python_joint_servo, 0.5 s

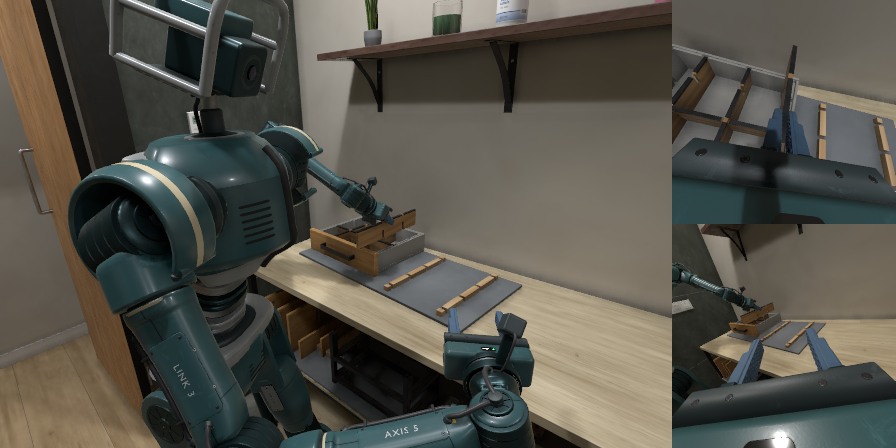R joints 29 13 -21 81 -70 78 -76, 473 1 1049, -11 99 1, 99 11 0, 60. L joints 77 127 -117 130 5 -55 -73, 210 624 986, 39 70 -60, 87 -48 0, 7. Torso joints 475. Base. Camera 440 -565 1411, -31 89 -34, 95 31 -5
right.servo_j([0.509, 0.233, -0.372, 1.406, -1.228, 1.362, -1.332])
right.gripper.move(0.060)
left.servo_j([1.345, 2.212, -2.033, 2.262, 0.092, -0.953, -1.266])
left.gripper.move(0.007)
torso.move(0.475)
base.move(0.000, 0.000, 0.000)

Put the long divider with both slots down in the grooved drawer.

right.servo_j([0.509, 0.232, -0.372, 1.403, -1.228, 1.363, -1.335])
left.servo_j([1.439, 2.111, -2.037, 2.203, 0.287, -1.311, -1.143])
left.gripper.move(0.000)
